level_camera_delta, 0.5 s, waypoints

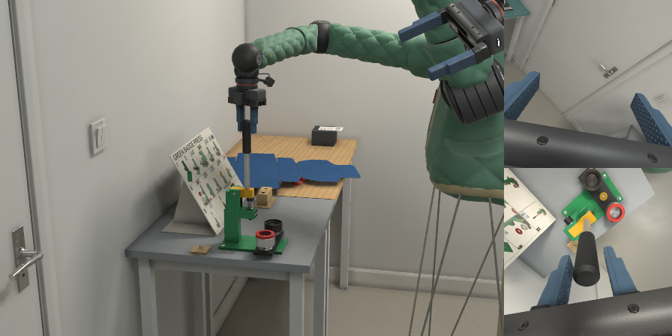R -19 466 2028, -1 100 -1, 77 0 -64, 38. L 274 138 1142, -91 40 -4, -22 -41 89, 110. Base. Camera 842, 0 28 96, 100 1 0

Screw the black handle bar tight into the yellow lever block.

R499500499500501500463 L500500500500500500500 B500500500
